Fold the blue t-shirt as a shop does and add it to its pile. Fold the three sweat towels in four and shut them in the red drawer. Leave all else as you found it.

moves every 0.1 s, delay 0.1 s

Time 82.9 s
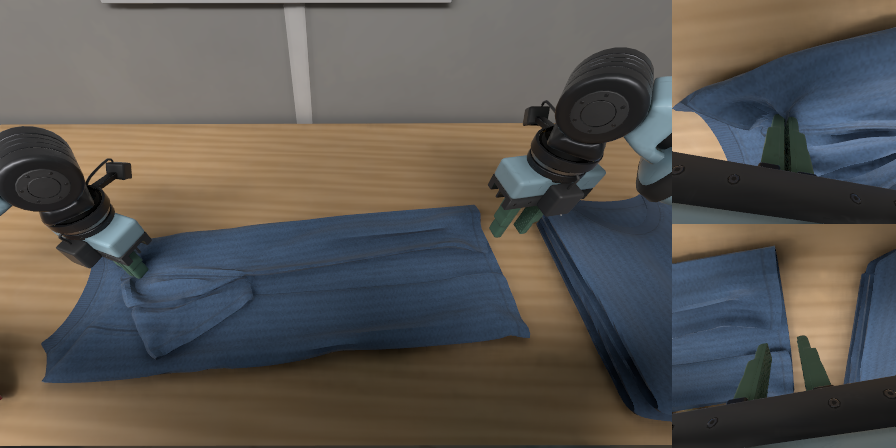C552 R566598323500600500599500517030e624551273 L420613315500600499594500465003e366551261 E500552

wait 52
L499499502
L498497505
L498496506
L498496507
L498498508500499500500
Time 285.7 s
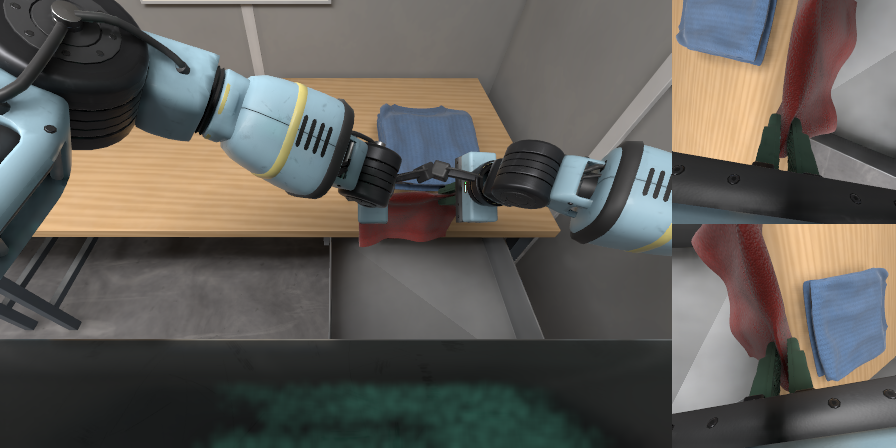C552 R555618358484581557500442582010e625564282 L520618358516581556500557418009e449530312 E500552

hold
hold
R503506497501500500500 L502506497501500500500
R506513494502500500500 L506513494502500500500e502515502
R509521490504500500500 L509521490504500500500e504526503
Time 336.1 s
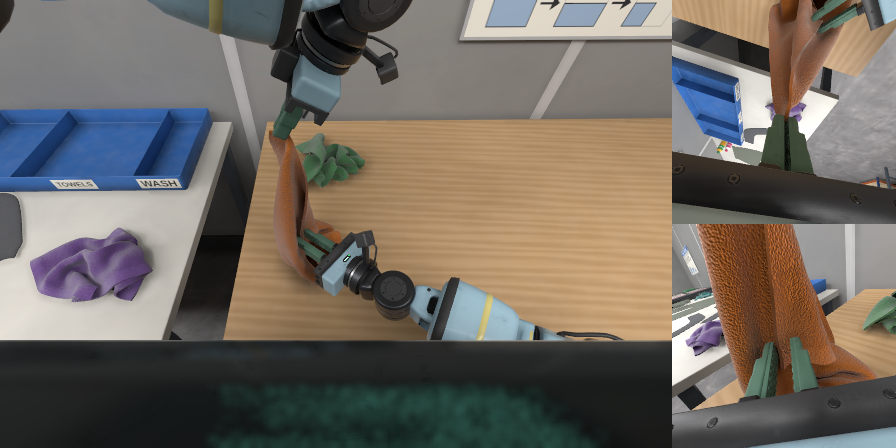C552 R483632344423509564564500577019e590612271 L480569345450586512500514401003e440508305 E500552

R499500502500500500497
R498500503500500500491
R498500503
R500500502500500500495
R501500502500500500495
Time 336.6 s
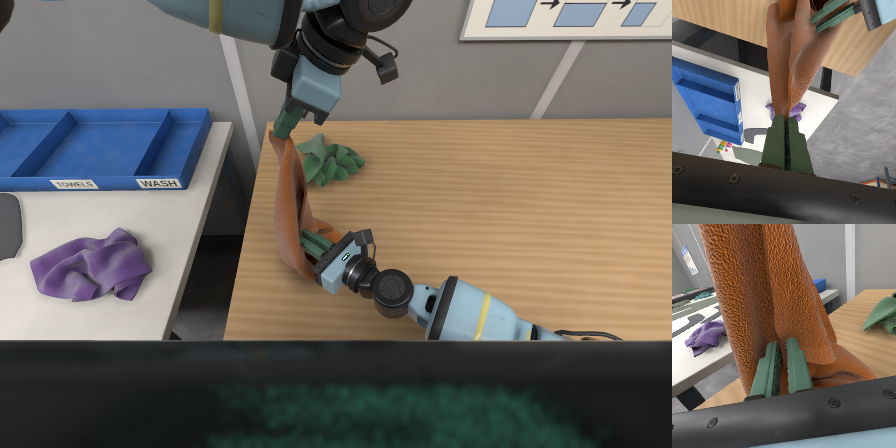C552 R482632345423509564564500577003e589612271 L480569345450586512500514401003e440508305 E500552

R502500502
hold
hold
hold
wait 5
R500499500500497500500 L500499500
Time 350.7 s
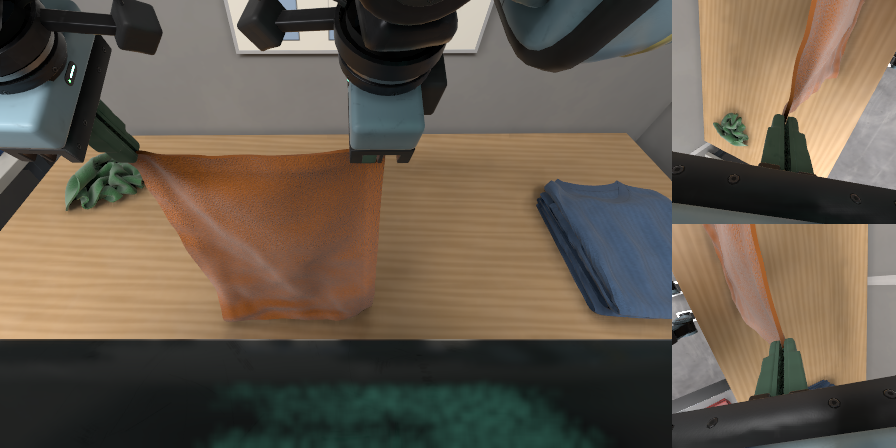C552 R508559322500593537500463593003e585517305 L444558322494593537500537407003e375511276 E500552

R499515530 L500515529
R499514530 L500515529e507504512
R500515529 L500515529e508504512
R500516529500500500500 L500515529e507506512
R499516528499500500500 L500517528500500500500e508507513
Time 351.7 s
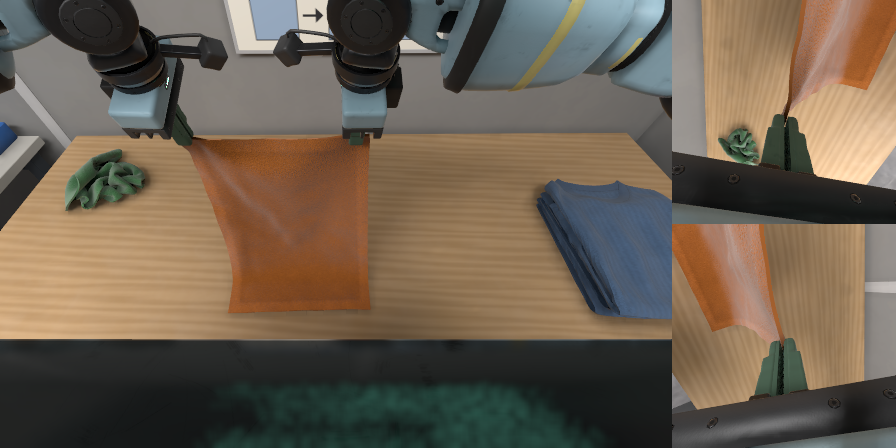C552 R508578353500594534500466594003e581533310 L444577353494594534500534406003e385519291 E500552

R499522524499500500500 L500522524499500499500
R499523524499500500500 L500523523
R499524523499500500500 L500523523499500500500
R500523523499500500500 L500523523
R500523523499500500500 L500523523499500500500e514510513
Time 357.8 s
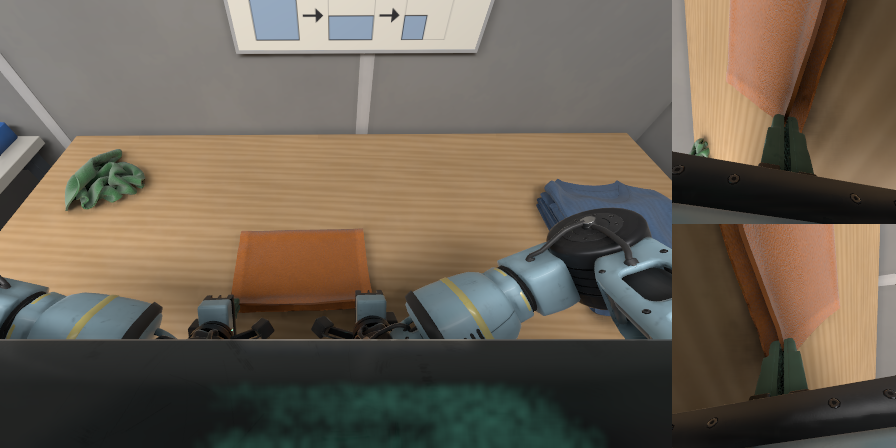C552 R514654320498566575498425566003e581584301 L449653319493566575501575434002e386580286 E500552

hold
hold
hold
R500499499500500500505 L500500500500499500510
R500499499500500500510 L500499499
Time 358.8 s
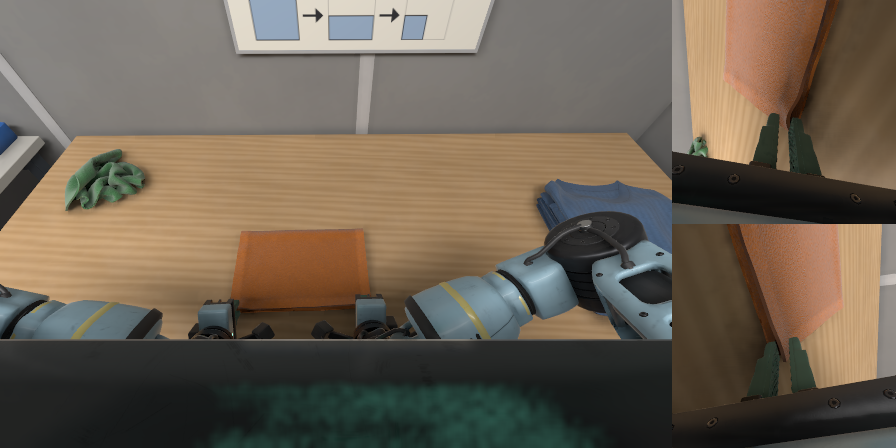C552 R515654318498566575498425566016e581585300 L448653316493566575502575434015e385581285 E500552

R500497490500500500504e497500500 L500497491500501500504
R500492492498500500500e499495502 L500492492499501499500
R500486494496500500506e503491504 L500486494497502498506
R501481495495500500500 L500480496494502498500
R500479497494500500500 L500479497493502498500
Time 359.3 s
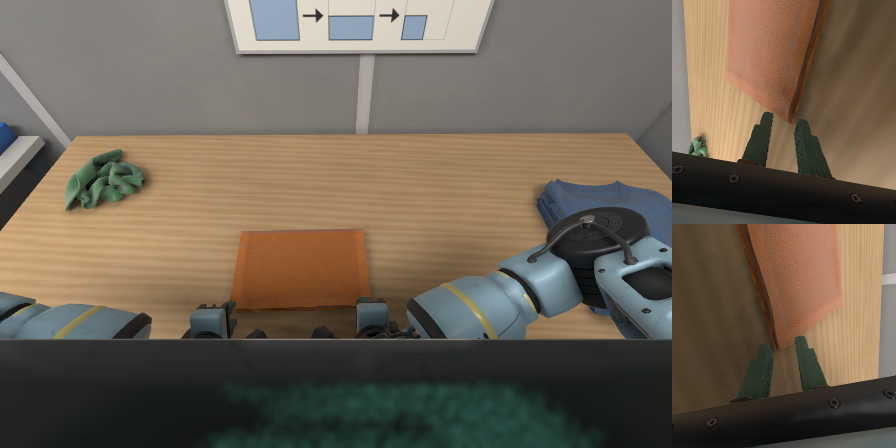C552 R515648314498569572498428569026e582582302 L448647312496569572502572431025e381577284 E500552

R500485499 L501485499496502498500
hold
hold
hold
R498499500498503500503 L502499506499503500503
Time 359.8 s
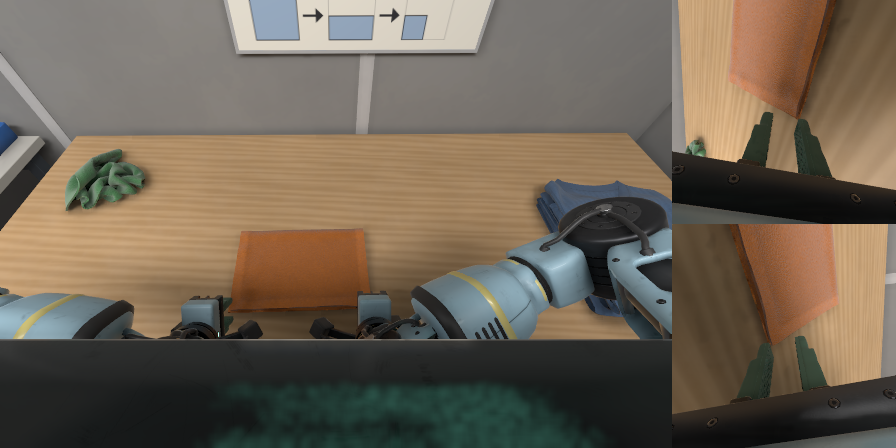C552 R515644313498572570498430572026e583579303 L449643312498572569502569428025e379574283 E500552

R496498500496506501507 L504498513497507500507e497484505
R494496500495510503500 L505497521494512501500
R493495500494513504511 L507496525492515501504
R492495499493514504500 L508495527492516500500
R492495499493514504506 L508495527492517500505
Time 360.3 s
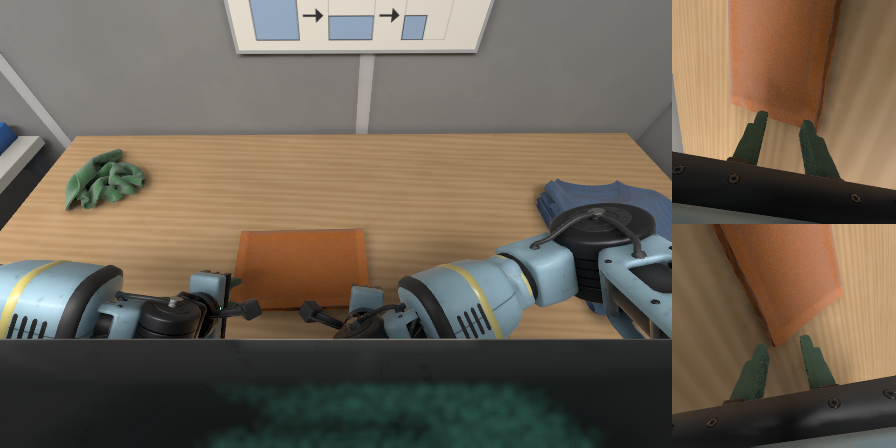C552 R511642313507578562516438577037e580582302 L452642323512579560484561422036e377562286 E500552

R491495499493514503500 L508495527492517500500
R491495499493514503504e488504500 L508494527492516500504
R491495500493514504500e489504500 L508494527492516501500e509477512
R491495500493514504505e490505499 L508495527492517501505e510483512
R491497500493513504500 L509496524492517500500e512486513
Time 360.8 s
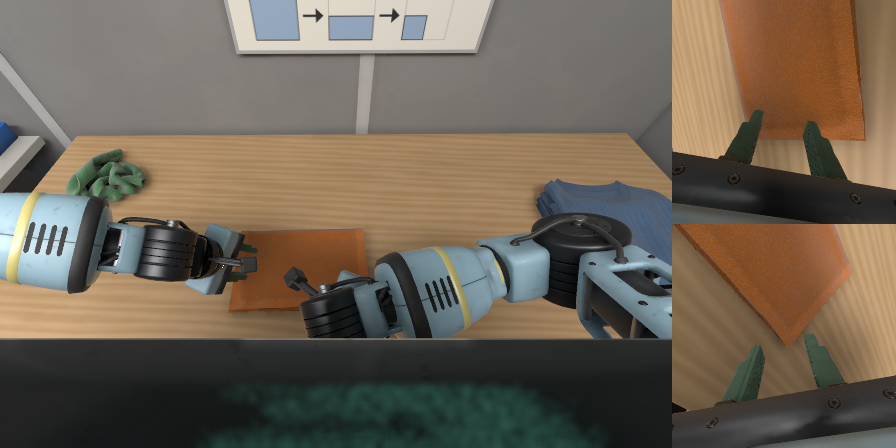C552 R506640313516587547541451577051e573586302 L456639338527587541459549423050e381550292 E500552

R490497501494513504500 L510496521493516501500e516486515
R489499503495515505500 L510498518494516503500e519491516
R488499504497516507506 L511500516494516505506e521496515
R488501505497515508500 L513503512494516507500e523499516
R487502507497515508500 L514503509495516507500e525500516
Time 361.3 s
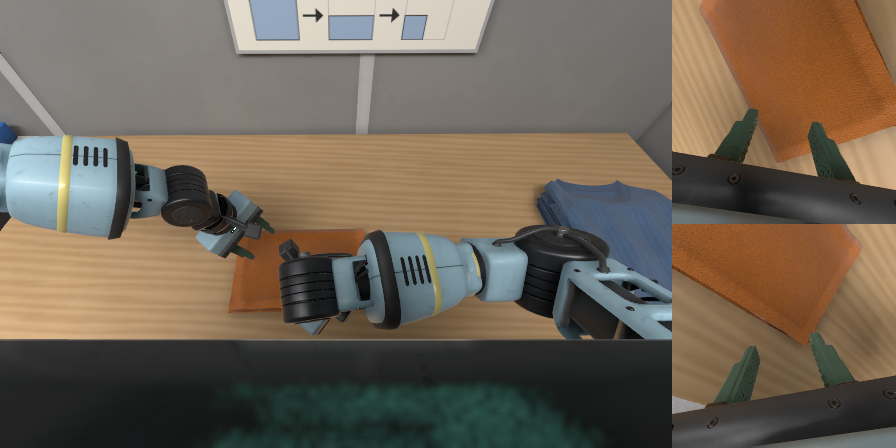C552 R500639315517592535566463565057e568589300 L463638348530593521434536434056e392546301 E500552

R487504507497516508500 L514504508495517507500
R487503507498516508505 L513502509495517507505
R486503507498515508500 L514503508495516507500
R486503508497515508503 L514504508495516506503
R486502508497515508500 L513503509495516506500
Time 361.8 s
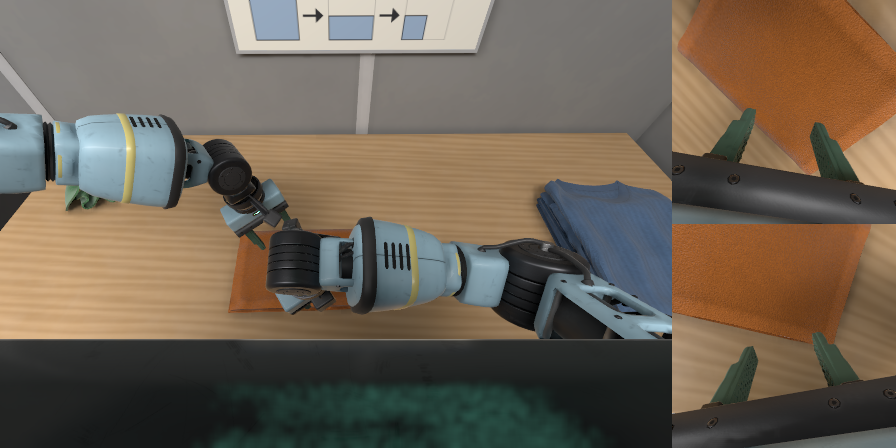C552 R492641319511596525588479542065e563594297 L471640353521598502412520457064e406549308 E500552

R486503507497515508503 L513503509495516507503
R486503507497516508500 L513503510496517507500
R486502508497516508503 L513503510496517507503
R487502507497515508500 L513503510495516507500e539508507
R487503507498515507500 L513502509495515506500e541508505
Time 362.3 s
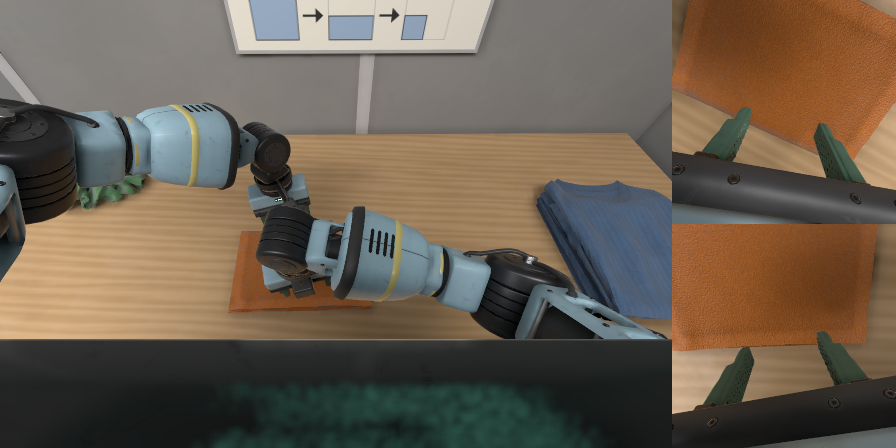C552 R485642323503598517599494515071e558597294 L478642357507599488401505485070e425554312 E500552

R489503506498512506500 L510502508496513505500
R492501505499509505500 L507501506498509504500
R495501502 L503502502499505502500
L501500501
R500499500500500500500
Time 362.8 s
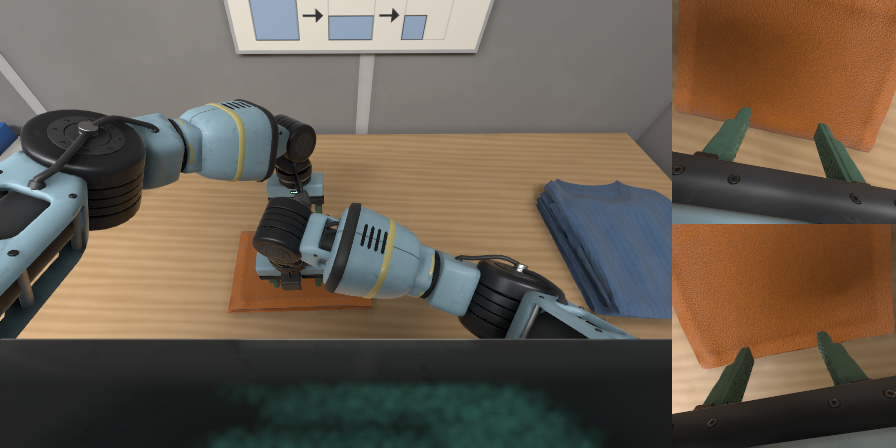C552 R482643325499599516600500504071e555598293 L480642360501599484400500497070e436558313 E500552

hold
R501502500 L500502500
R501510501 L501510500
R502519502 L502519500
R503524502500499500500 L503524501
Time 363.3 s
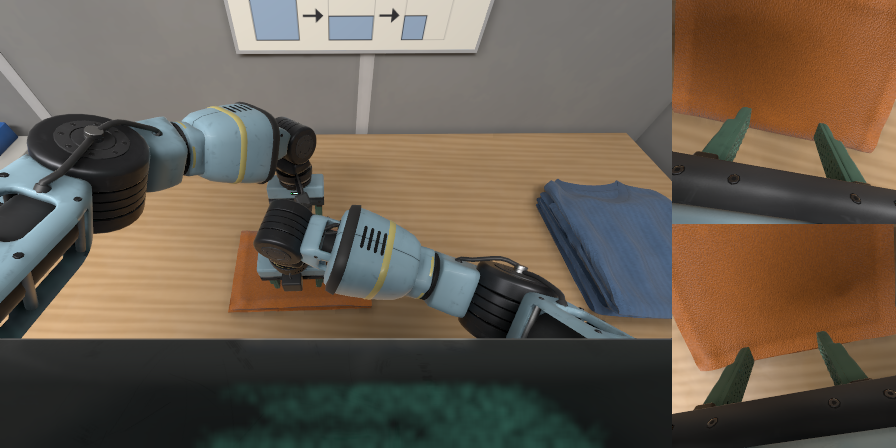C552 R482647325499599515600500503071e556599292 L481646360501599484400500497070e438561312 E500552

R503523502e503504497 L502522502500499500500
R502519501 L502519501
R501515501 L501516500
R500512500 L501512500
R500509500 L500509500
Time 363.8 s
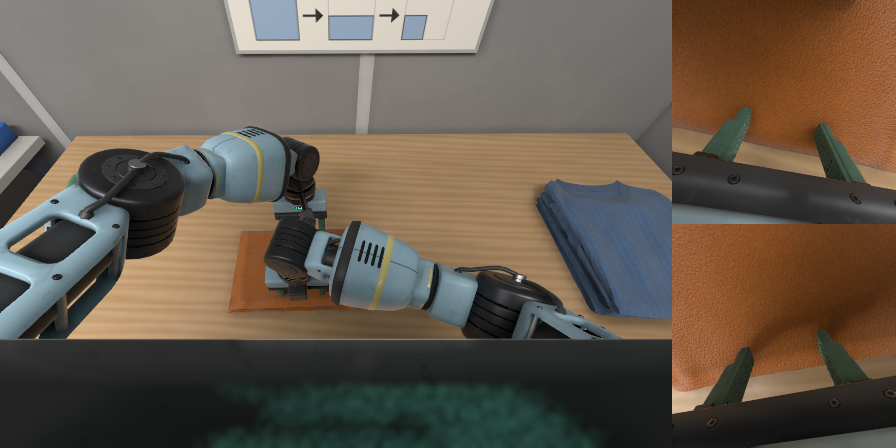C552 R483657326499599516600500504071e556602290 L482656360501599484400500496070e444569310 E500552

R500506500 L500506500
R500505500 L500505500
hold
hold
R500503500500500500493 L500504500500500500493
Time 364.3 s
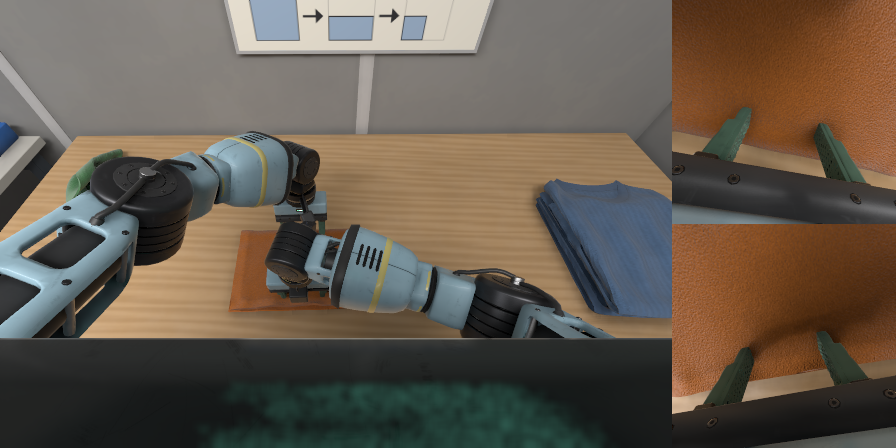C552 R483658326499599516600500504071e556602290 L482657361501599484400500496070e445570310 E500552

hold
hold
hold
R500503501499500500491 L499503500500500500491
hold
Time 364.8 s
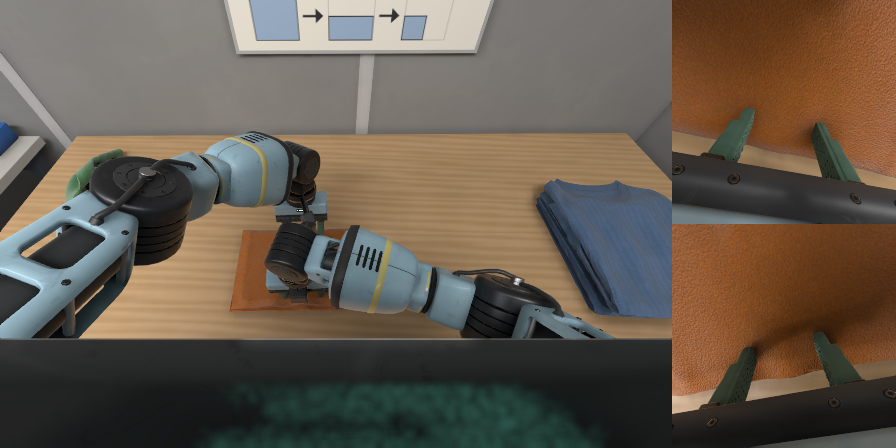C552 R483658326500599516600500504055e556602290 L482657360501599485400500496055e445570310 E500552

L499504500
hold
R501503501500500500492 L499503500500500500492
hold
hold
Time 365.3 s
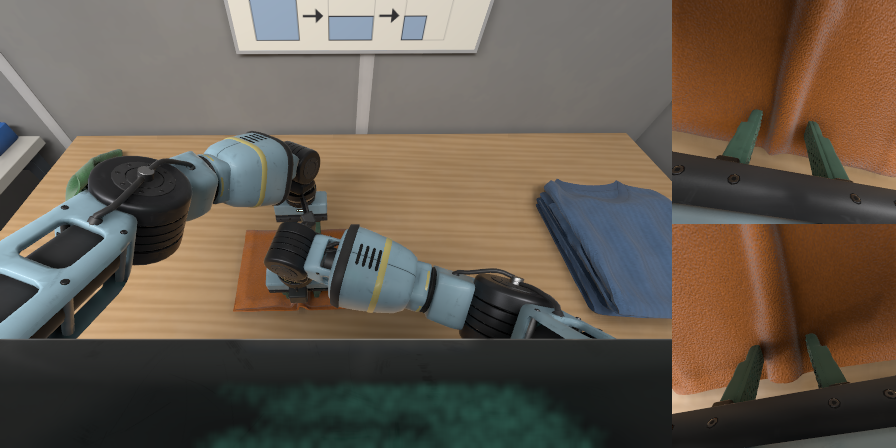C552 R483658326499599515600500504048e556602290 L482657360501599485400500496048e444570310 E500552

hold
R501503500500500500492 L499504500500500500492
hold
hold
hold
R500503500500500500490 L499504500499500501490
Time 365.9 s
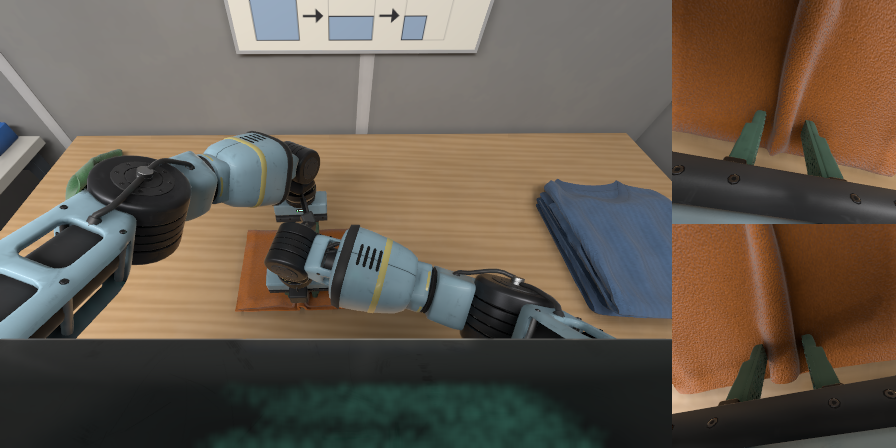C552 R483658326499599516600500504040e556602290 L482657361501599485400500496040e444570310 E500552

R500503500500500500490 L499504500499500501490
L500504499500500500500
hold
R501503500499500500493 L499504499500500500492
hold
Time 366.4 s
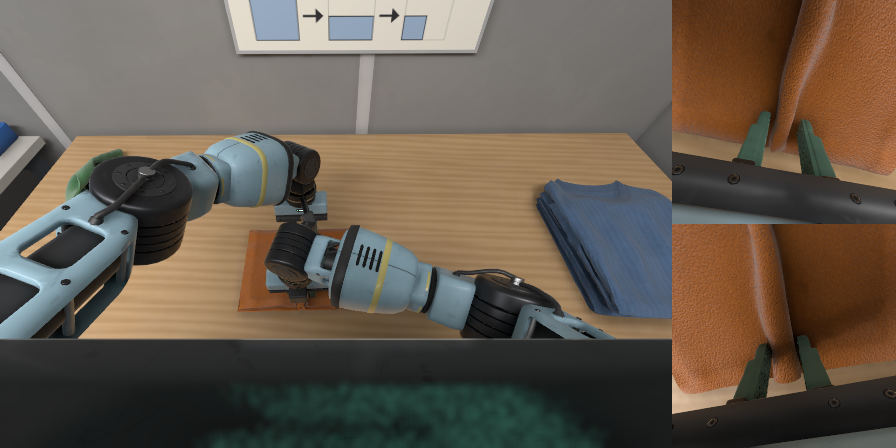C552 R483658326499599516600500505024e556602290 L482657360501599485400500495024e445570310 E500552

hold
hold
R501503500500500500490 L499504500500500500490
R501503500500500500490 L499504500500500500490
L499504500499500500492
R501503500500500499491
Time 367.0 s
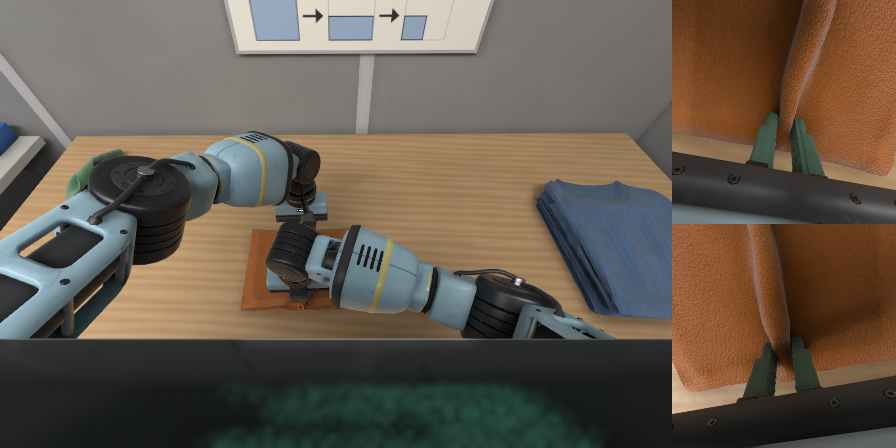C552 R483658326499599516600501505018e556602290 L482657361501599485400500495013e445570310 E500552

hold
L499504499
hold
R501503500499500500492 L499504500500500500490
hold
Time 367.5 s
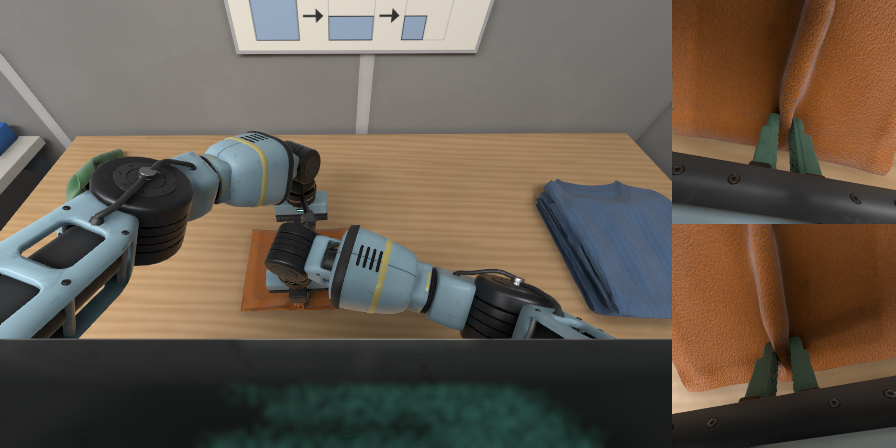C552 R483658326499599516600500505014e556602290 L482657360501599484400500496011e445570310 E500552

R501503500500500500493 L499504499500500500495
R501503500500500499493 L499504499500500500495
R501503500500500499493 L499504500500500500494
hold
hold
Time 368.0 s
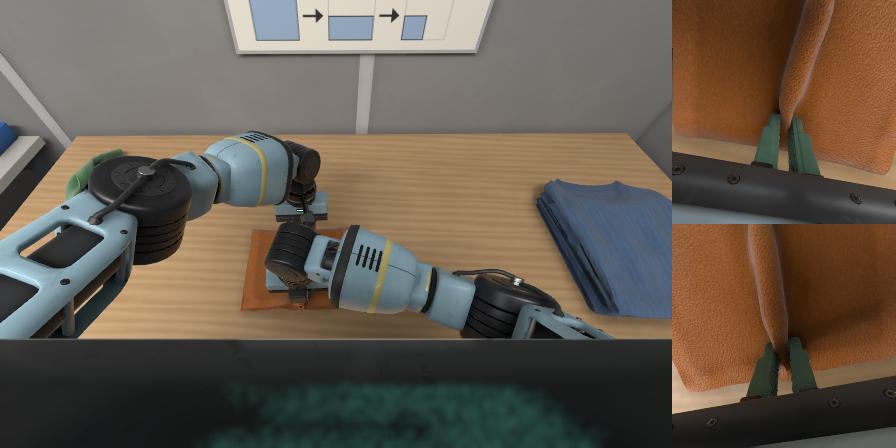C552 R483658326499599516600500505014e556602290 L482657361501599485400500496011e445570310 E500552

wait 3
R501500500 L499501499
R501497500 L499498499
R501492500 L499494500
R501487500 L499489500e494488504
R501484500 L499485500
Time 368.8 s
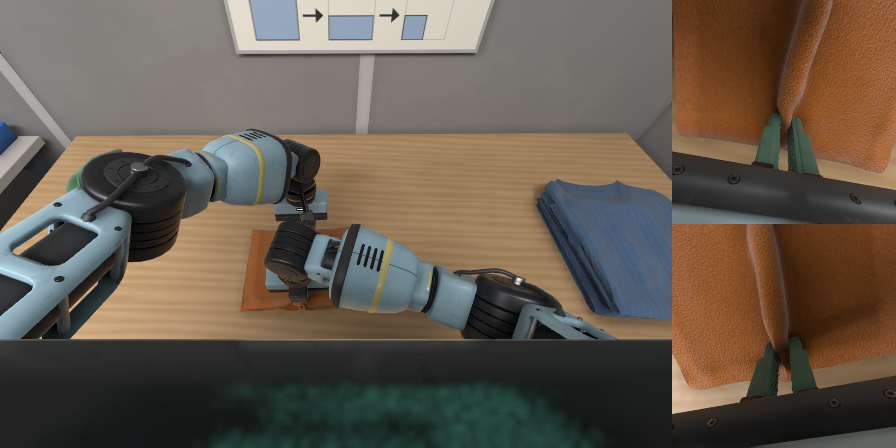C552 R483655326499599516600500505014e557601291 L482655360501599485400500496010e442567311 E500552

R500483500 L500482500
R501478500 L501477499
R501472500 L501473499
R502470500e502489509 L501471500
R501471499e501488509 L501471500
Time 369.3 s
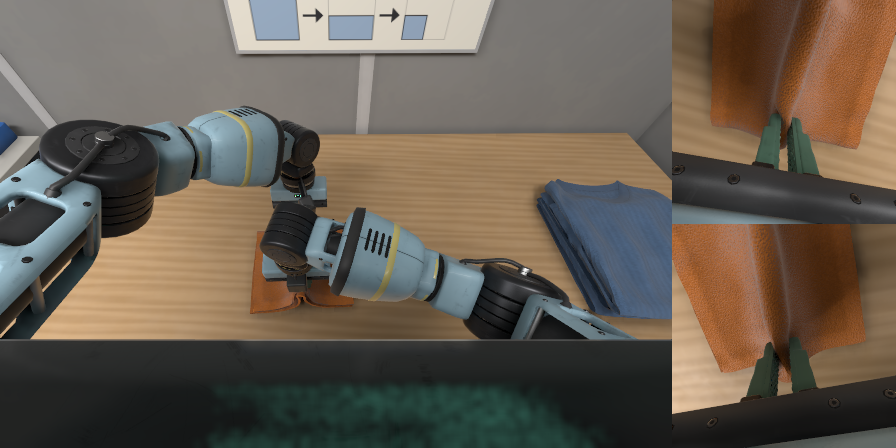C552 R484643326499599516600500504014e557597294 L482642360501599485400500496010e437557313 E500552

R502471500 L501471500
R501471500 L501470500
R501471499e500487510 L502471499e496480501
R501472499e503479514 L501472500e497480501
R501477500e504477515 L501477500
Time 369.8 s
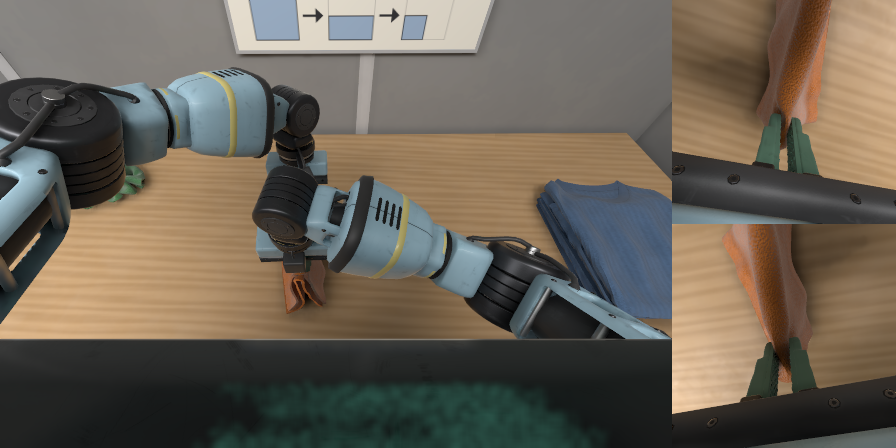C552 R484627326499599516600500504014e558590300 L483626360501599485400500496009e434546314 E500552

R501484500e504480512 L501484500
R500492500e503489507 L501492499
R500497500 L500497500500499500500
hold
hold
